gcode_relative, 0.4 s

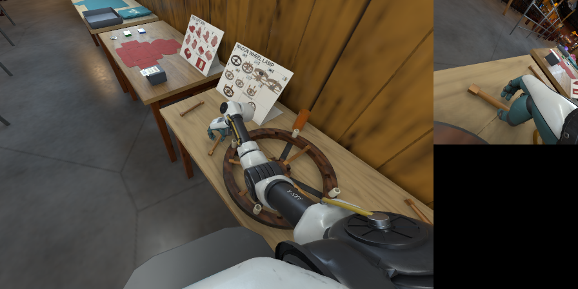R 600 -224 836, 0 1 -100, 70 71 0, 27, tips 15 26 124, 24 68 125, 7 68 125, -10 40 66, -21 39 59. Base. Camera 68 -29 1503, 58 -21 -78, -34 -94 0

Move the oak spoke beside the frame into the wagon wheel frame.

G91 G1 X0.7 Y0.5 Z-16.4 A0.0 B0.0 C0.0 S26.6
